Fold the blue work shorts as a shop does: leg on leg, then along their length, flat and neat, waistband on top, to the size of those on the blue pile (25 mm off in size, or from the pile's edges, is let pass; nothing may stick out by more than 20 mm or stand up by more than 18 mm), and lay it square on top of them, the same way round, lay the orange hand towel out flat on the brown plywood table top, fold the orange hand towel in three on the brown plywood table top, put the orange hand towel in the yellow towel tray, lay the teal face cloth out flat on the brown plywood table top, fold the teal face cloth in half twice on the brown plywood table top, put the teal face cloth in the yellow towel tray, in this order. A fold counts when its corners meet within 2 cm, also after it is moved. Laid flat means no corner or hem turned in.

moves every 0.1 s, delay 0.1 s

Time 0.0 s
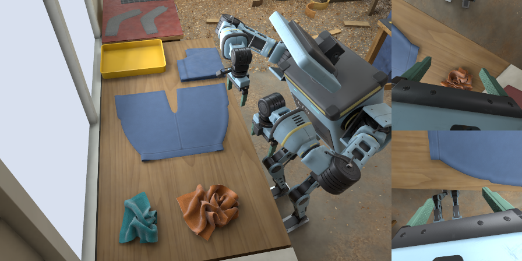C549 R543743513499600500458500591110e536700589 L564745444500600499542499409110e607704383

hold
B501499500
B503496500
B505491500
B507487500
B510483500
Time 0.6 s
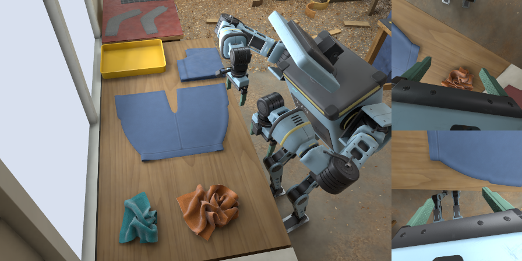C549 R541743514499600500458500591110e534700590 L562745445500600500542500409110e606704384

B513479500
B515475500
B516473500
B518470500
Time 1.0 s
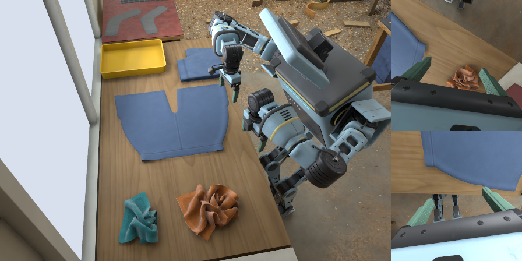C549 R533743520499600500458500591110e526700596 L554745451500600499542499409110e597704390

B519468500
B521466500
B522464500
B522462500
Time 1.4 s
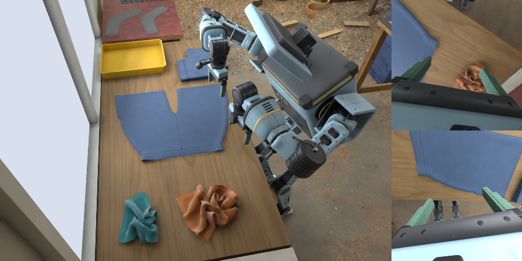C549 R519743529499600500458500591110e512700605 L540745460500600499542499409110e584704399

B523462500
B523462500
B522463500
B521464500
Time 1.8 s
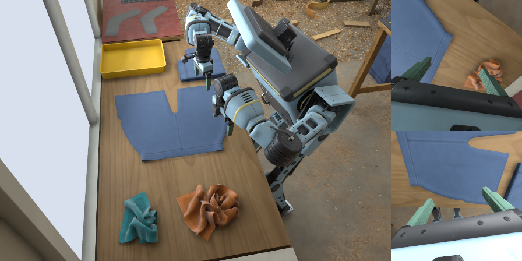C549 R503743540499600500458500591110e496700616 L524745471500600499542499409110e568704410

B521465499
B520467499
B519469500
B517471500
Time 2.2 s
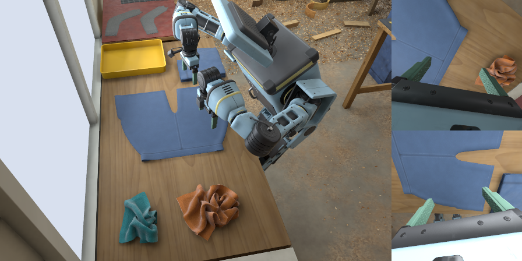C549 R488743550499600500458500591110e481700626 L509745481500600499542499409110e553704420

B515474500
B513478500
B511482500
B509486500
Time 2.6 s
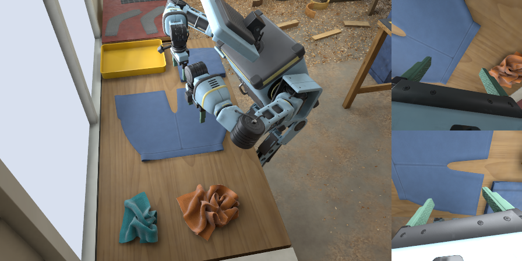C549 R477743558499600500458500591110e470700633 L498745489500600499542499409110e542704427

B506490500
B503494500
hold
hold
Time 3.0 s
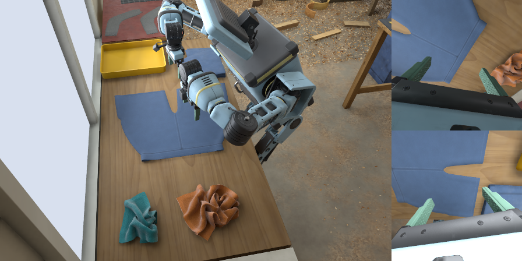C549 R473743561499600500458500591110e466700637 L493745492500600499542499409110e537704431

hold
hold
hold
R495500502500503500500 L496500499500498500500
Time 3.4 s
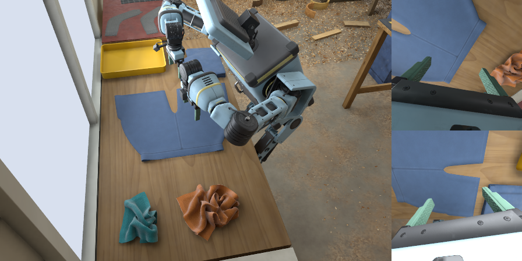C549 R473743561499600500458500591110e466700637 L494745492500600499542499409110e537704431

R490500503500507500496 L493500497500495500496
R484501504500512500500 L488501495500492500500
R479502506500515500494 L484502494500490500495
R477503506500516500500 L483503494500489500500
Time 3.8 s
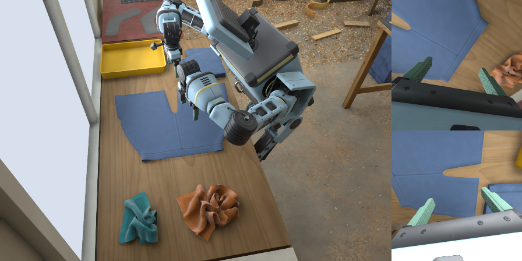C549 R469743562499600500468500595106e466701638 L491745491500600499548499412106e536705431

R477504506500516500497 L483504493500489500497
R477505505500517500500 L483504493500490500500
R476505505500517500497 L483505493500490500500
R476506505500516500500e501501503 L483506494500489501500
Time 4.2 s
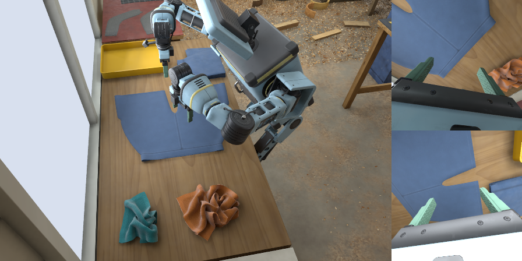C549 R459744565500600500492500600100e467703640 L483746488501600500561499421100e534705433

R476507505500516500500 L483507493500489501495
R476508504500516501500 L483508493500490500500
R476509504500516501495 L483509493500489500497
R475509504500516500500 L483508493500489500500
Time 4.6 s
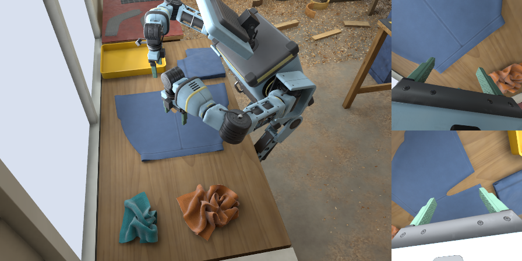C549 R448747567500600500517500599097e467705641 L476750485500600500573499432095e532707435

R475510503500516500497 L483509494500490500497
R476511503500516500500 L483510494500490500500
R476511503500516500497 L483511493500489501500
R475511502500516500500 L483511493500489501500
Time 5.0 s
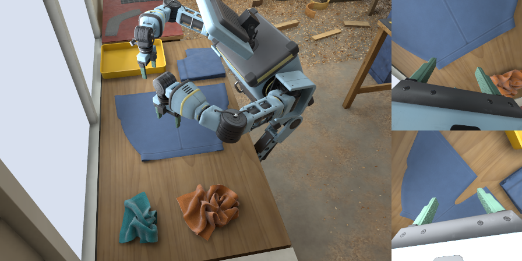C549 R438752569500600500541500591089e465707640 L468754482501600500583499445089e529709437

R475513502500516500497 L483512493500490500495
R474514503500516501500e497500493 L483513493500490500500
R474513502500516501500e496501491 L483513493500489500497
R475513502500516500500e495504490 L483513493500489500500e493502509
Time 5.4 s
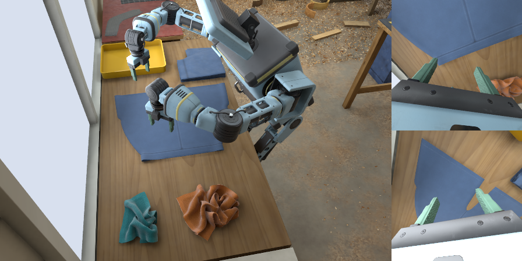C549 R426758570500600500562500579083e464708637 L461759479500600500591500459084e527712440

R475515502500516500495 L483513493500490501497e494503508
R474516501500516500500 L483514494500490501500
R473516501500516500495 L483516493500489500495
R474517501501515500500 L483517493500488500500
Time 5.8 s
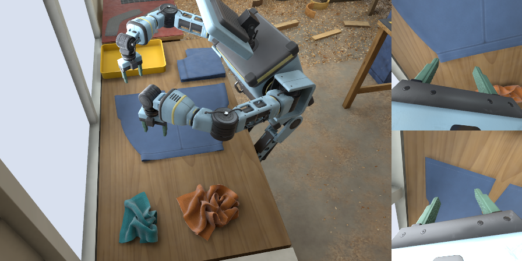C549 R415764571501600500579500561078e461711632 L453765476500600500597500474078e523714444

R474519501501514500493 L483519492500487500493
R474525500500513500500 L483523493500486499500
R473530500500512500493 L483528493500486499493
R472535500501512499500 L482533493499486499500
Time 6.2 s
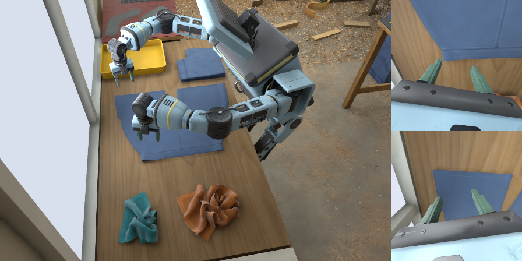C549 R404772571502600500590498543066e459715624 L446773473501600501600499494066e519719450

R473536500501512499497 L483534493499486499497
R478531499501510499500 L486529494500488499500
R484522499500507500500 L491521496500491499500
R492511499500504501500 L495510498
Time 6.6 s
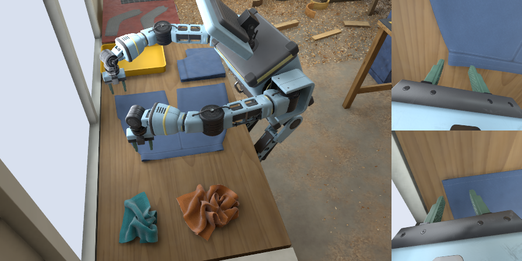C549 R393787571504600501596496526057e456724610 L439787470503600501599497514056e514727462

hold
hold
L500500500
R499501500 L500501500
